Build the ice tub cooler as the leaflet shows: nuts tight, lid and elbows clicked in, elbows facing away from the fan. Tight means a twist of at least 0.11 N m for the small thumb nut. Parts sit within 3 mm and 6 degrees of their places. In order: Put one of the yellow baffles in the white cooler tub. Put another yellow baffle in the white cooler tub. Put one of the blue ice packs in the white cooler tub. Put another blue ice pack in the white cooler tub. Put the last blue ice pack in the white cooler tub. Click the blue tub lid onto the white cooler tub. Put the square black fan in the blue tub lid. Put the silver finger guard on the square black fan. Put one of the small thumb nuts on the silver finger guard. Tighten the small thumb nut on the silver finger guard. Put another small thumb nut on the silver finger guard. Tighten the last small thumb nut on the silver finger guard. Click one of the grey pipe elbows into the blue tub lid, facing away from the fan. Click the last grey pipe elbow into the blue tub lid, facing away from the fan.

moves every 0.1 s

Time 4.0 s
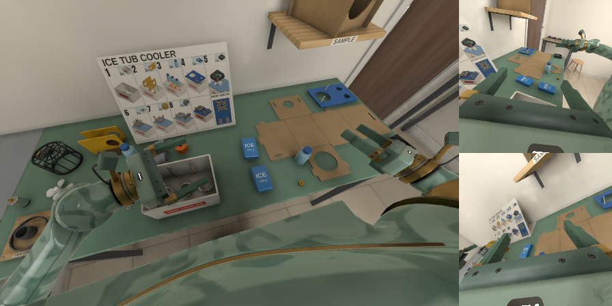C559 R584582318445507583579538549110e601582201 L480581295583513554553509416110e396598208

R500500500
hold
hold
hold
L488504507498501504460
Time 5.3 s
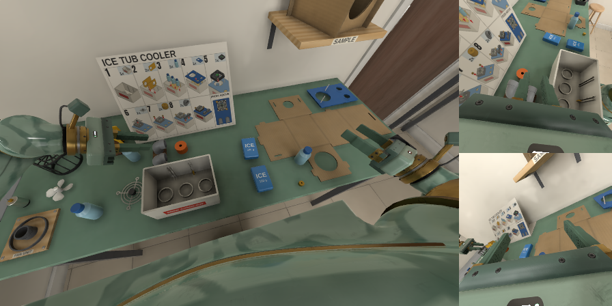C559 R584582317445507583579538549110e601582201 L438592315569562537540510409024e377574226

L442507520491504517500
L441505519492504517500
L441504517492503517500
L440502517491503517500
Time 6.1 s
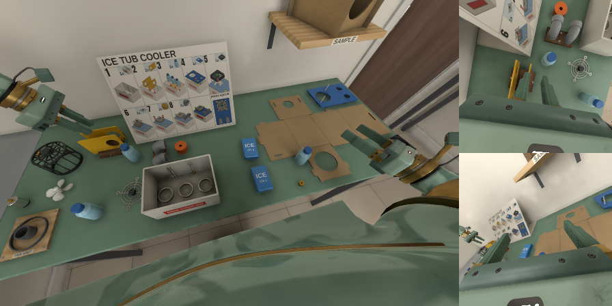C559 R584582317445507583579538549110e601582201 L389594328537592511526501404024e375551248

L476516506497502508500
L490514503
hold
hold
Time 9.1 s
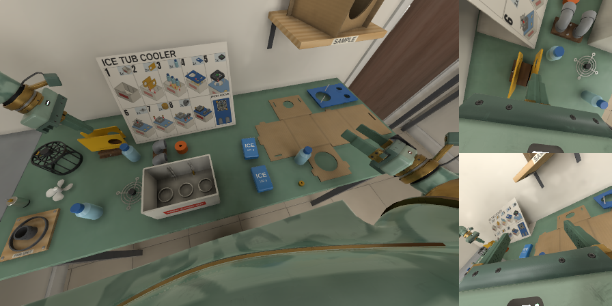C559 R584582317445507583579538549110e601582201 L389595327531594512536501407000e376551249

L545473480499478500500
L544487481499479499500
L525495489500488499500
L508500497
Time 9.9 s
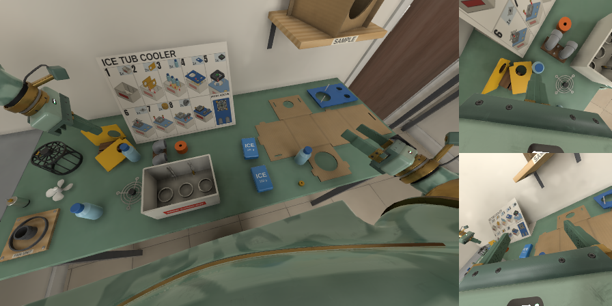C559 R584582317445507583579538549110e601582201 L403590322527594519556500417000e373553242

L497503499500499502540
L491511498499495506540
L484520496499491510540
L478526495499489514540
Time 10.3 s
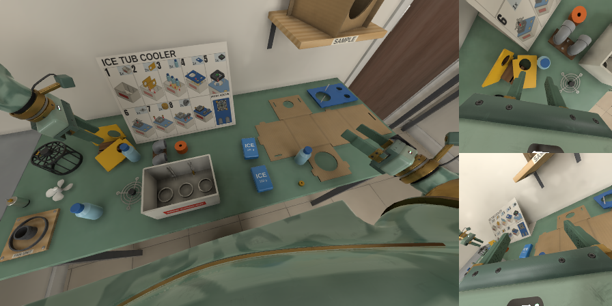C559 R584582317445507583579538549110e601582201 L398596321516597519563505422054e372554240

L475528494498488516540
L474529494498487516532
L477527495498488515500
L482523496499491512500
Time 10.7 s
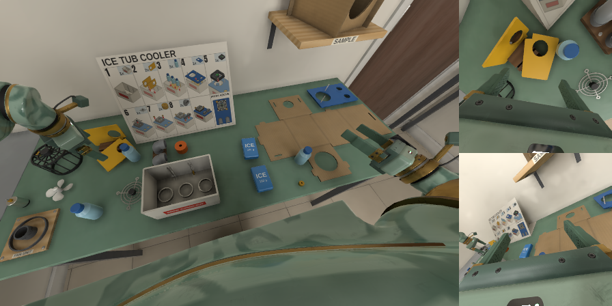C559 R584582317445507583579538549110e601582201 L388608318491598517573518434101e372556239

L489517497499494508500
L495509498
hold
hold
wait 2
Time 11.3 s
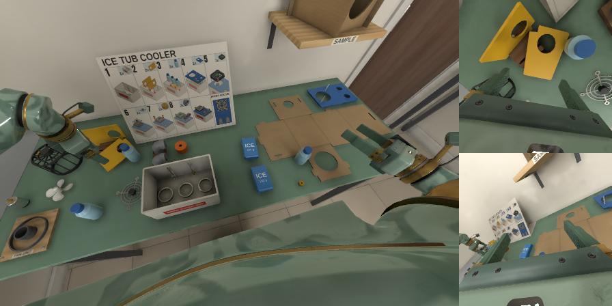C559 R584582317445507583579538549110e601582201 L386611318485598516574522437101e373557239

L500507500501500499493
L500514500502500497500
L499517501502500496500
L499516501502500496500
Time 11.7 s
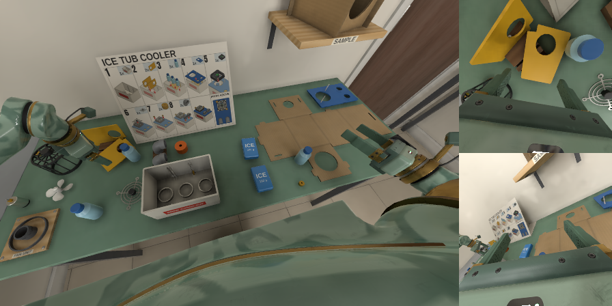C559 R584582317445507583579538549110e601582201 L386617318489598518575520437094e373560238

L500517500
L501517500
L500517500
L500516500
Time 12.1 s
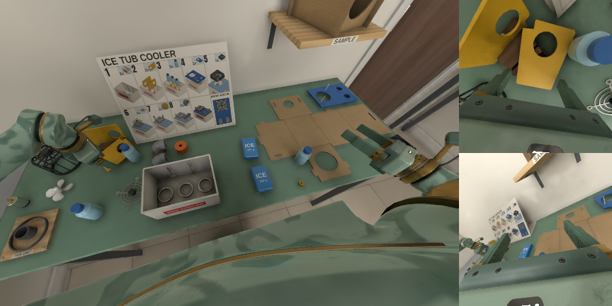C559 R584582317445507583579538549110e601582201 L386625318491598519576519437094e374563237

L501510500
hold
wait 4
L500500500
L499501500
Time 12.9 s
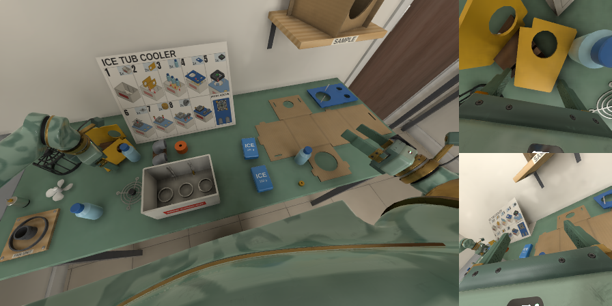C559 R584582317445507583579538549110e601582201 L386626318490598519575519437094e375564237

L500502500
L500502499
L500502499
L500500500
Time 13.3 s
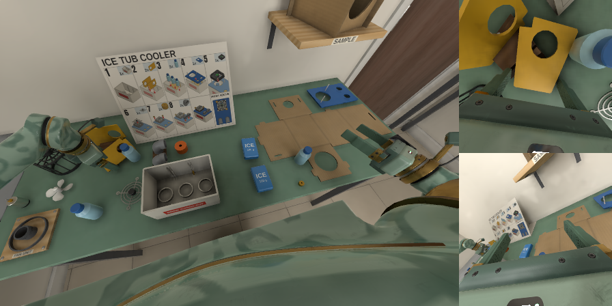C559 R584582317445507583579538549110e601582201 L386627318491598519576519437094e375564237

hold
hold
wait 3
L500499499500500500480
hold
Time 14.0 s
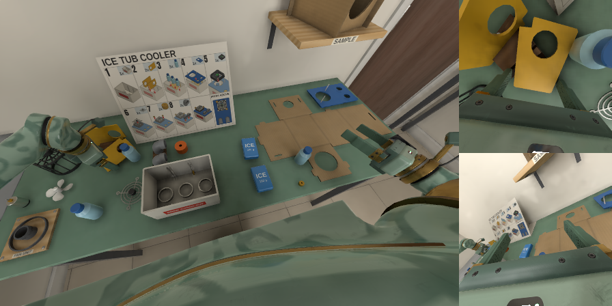C559 R584582317445507583579538549110e601582201 L386627318491598518575519437081e375564237

L500500500
hold
L500500500500500500492
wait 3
L500498499
L499491499
L497480499
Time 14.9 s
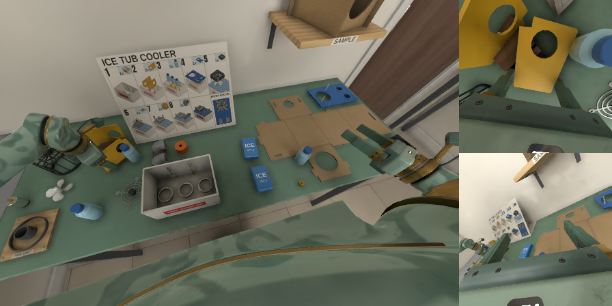C559 R584582317445507583579538549110e601582201 L386626318491598518576519437081e374564237

L495470499
L495462498
L498454499501500499500
L507450500502498496500
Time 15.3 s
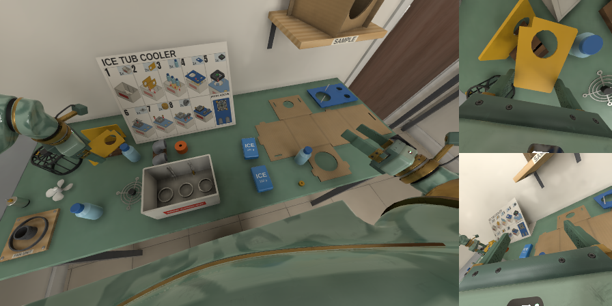C559 R584582317445507583579538549110e601582201 L384610318491598519576519437081e372557236

L524462502505493490500
L541480504508488484500
L550493506510486480500
L552499506510485478500
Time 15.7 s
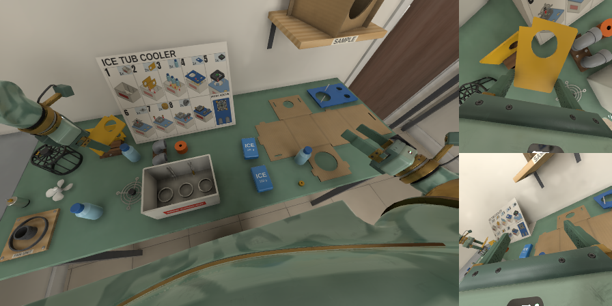C559 R584582317445507583579538549110e601582201 L399599319507595530587509451081e371557235

L552500505509486477500
L551498504508486476500e509530492
L551496502507486476500
L550494501506487475500
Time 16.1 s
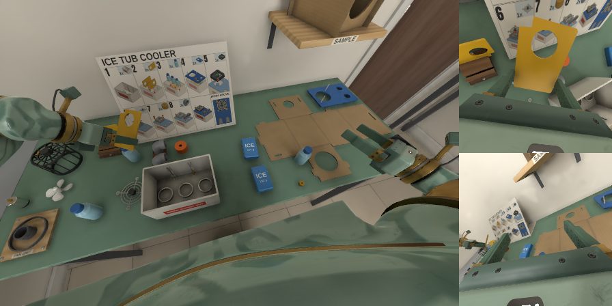C559 R584582317445507583579538549110e601582201 L420598321530584545594483470081e375569232

L549491500505488474500
L547489499504489474500
L546487497503490474500
L545485495502491474500
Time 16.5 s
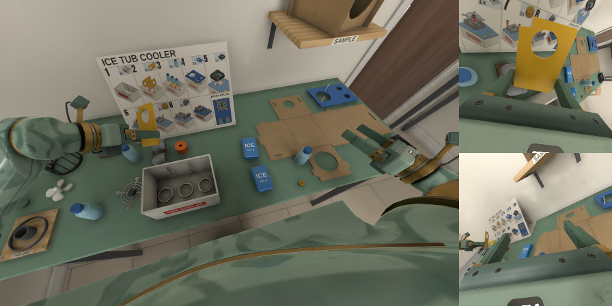C559 R584582317445507583579538549110e601582201 L441594321550566556585449484081e382581229

L543483494501492473500
L541481493500493473500e531534489
L540480491500495472500
L538480489499496472500
